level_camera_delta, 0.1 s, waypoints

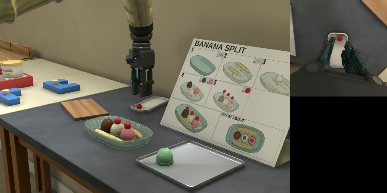R -16 396 1435, 0 100 -1, -66 0 76, 30. Base. Camera 467, 0 28 96, 100 1 0

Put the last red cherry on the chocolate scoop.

R501537499501501500500 B501500500
